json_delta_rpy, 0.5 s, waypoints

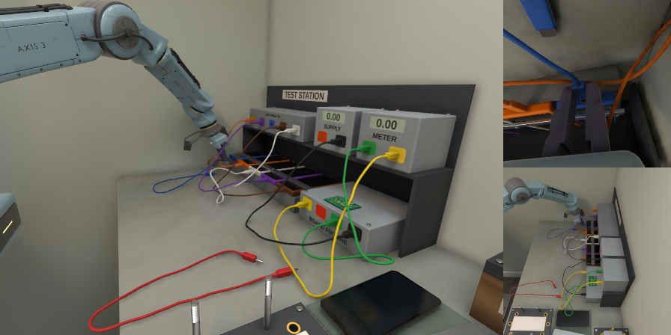R 689 385 56, 41 -1 -91, 1 100 -1, 11. Base. Camera 380 -433 275, 44 85 -28, 89 -45 2

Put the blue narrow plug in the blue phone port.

{"arm": {"position": {"x": 6.2, "y": -2.7, "z": 3.2}, "grip": 0.00}, "base": {"forward": 0.0, "left": -0.2, "turn_left": 0.0}}
